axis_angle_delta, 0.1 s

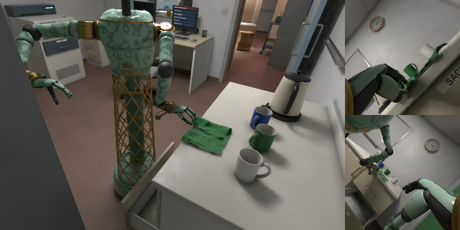R 339 -261 1020, 22 52 -83, 34 76 56, 81, tips 13 -11 103, 18 89 104, 4 89 105. L 342 301 889, 46 64 -62, -37 -50 -78, 14, tips 13 -26 105, 18 -53 106, 3 -52 105. Camera 1094 84 1440, -82 13 -56, 12 99 6

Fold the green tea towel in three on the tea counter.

right position: 0.0 0.0 0.0; gripper: 8.1; thumb: 0.0 0.0 0.0; index: 0.0 0.0 0.0; middle: 0.0 0.0 0.0
left position: -0.1 -0.1 -0.1; rotation: 0.75 0.30 0.60 0.1; gripper: 0.7; thumb: 0.0 -0.3 0.0; index: 0.0 0.7 0.0; middle: 0.0 0.5 0.0
